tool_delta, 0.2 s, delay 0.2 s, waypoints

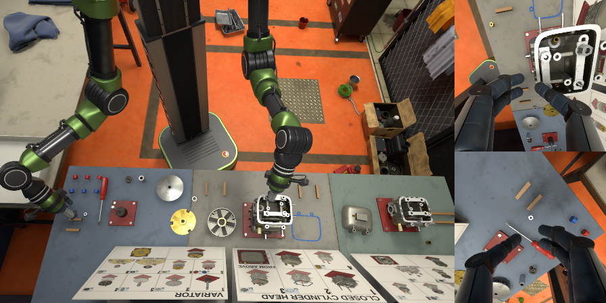R -520 950 190, 0 100 0, -74 0 67, 25, tips 0 -22 145, 12 20 147, -12 20 147. L 182 829 237, 0 100 0, -27 0 -96, 16, tips 0 15 144, 12 -17 146, -12 -18 146. Base. Camera 1080, 4 91 41, 100 -4 0

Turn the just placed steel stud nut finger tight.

R500500500500500500501t500500501i500500500m500500500 L503512501501501501507t500508503i500500500m500500500 B500500500
